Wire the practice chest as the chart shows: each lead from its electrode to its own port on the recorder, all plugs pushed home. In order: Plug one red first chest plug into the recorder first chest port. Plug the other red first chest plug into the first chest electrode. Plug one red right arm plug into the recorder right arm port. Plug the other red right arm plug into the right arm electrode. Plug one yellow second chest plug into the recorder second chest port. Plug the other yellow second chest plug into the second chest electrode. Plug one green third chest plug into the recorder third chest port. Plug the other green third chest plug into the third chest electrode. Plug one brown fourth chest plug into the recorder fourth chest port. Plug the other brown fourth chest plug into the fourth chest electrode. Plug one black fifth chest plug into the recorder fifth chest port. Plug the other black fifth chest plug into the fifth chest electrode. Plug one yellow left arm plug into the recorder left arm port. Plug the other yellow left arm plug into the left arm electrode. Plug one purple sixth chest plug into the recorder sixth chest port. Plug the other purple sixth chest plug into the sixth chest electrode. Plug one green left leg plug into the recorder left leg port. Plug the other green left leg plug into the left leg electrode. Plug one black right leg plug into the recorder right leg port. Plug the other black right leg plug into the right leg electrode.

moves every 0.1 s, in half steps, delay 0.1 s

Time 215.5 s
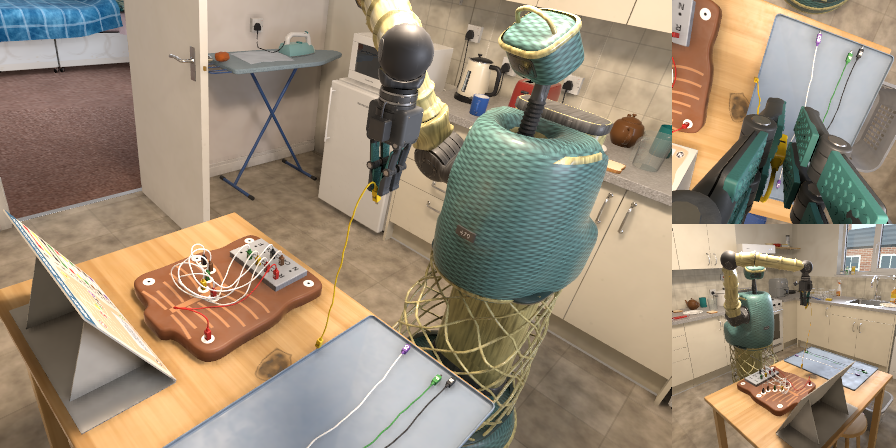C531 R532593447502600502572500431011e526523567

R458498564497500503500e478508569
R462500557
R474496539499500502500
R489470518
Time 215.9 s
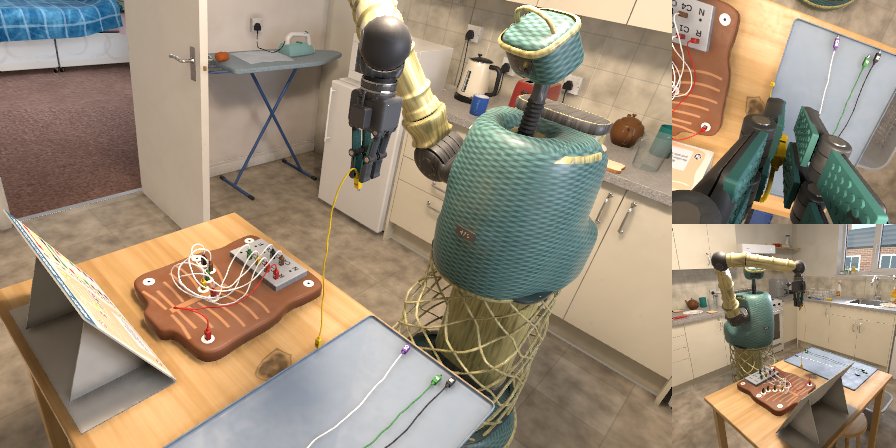C531 R523593460501600500572499431011e523524580

R498440507
R504422515e515490516
R509416531e515492531
R508416541e517490537
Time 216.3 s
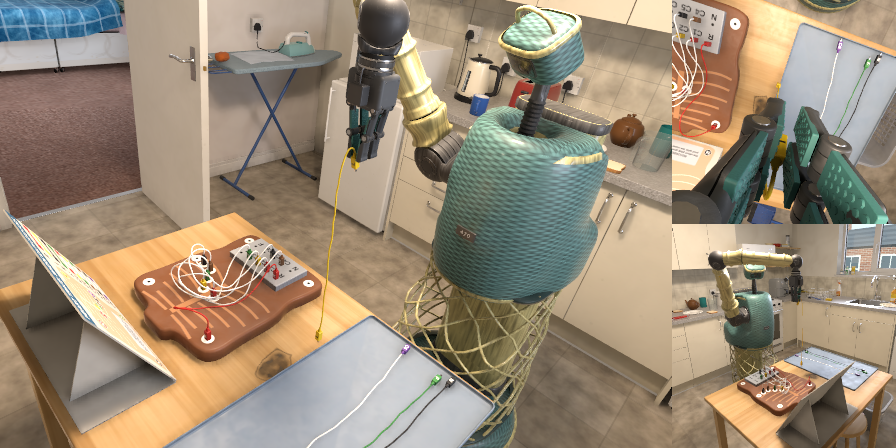C531 R523580463500600500572500431011e526522585

R508422543
R509440539
R510464541e504502536
R510502557e469528553
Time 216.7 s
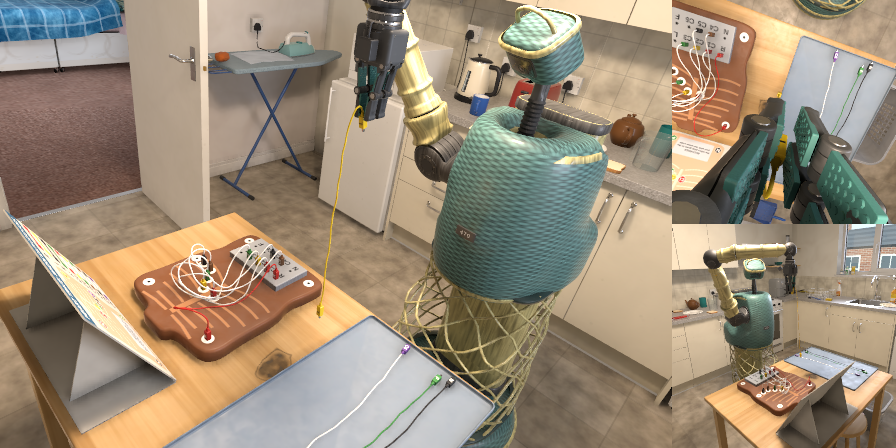C531 R525564473500600500572500431011e529521593

R512536571e442550567
R511552566e438554560
R511554551e458540548
R511552538e469534538
